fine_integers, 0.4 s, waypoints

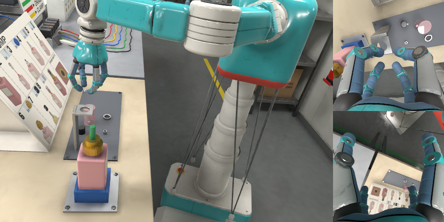R 281 -5 358, 0 0 -100, 0 100 0, 126, tips 0 -73 123, 72 0 123, 0 72 123, -72 0 123. L 446 503 199, 6 11 -99, 77 -64 -3, 27, tips 0 21 122, 19 0 121, 0 -19 121, -19 0 121. Base. Camera 136 1101 591, 12 -82 -56, -96 -24 14
28141,-503,35817,7,-31397,-1,12610,0,-7255,12322,7237,0,12328,0,7237,12328,-7237,0,12328,44585,50341,19884,-27765,-12914,-1539,2688,0,2115,12174,1936,0,12095,0,-1912,12093,-1867,0,12102,0,0,0

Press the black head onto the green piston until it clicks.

28174,-471,35838,2,-31406,-3,12610,0,-7253,12323,7235,0,12329,0,7235,12329,-7235,0,12329,47989,45983,10876,-27263,-13279,-2061,3816,0,2602,12352,2591,0,12337,0,-2568,12334,-2544,0,12336,-16,0,2
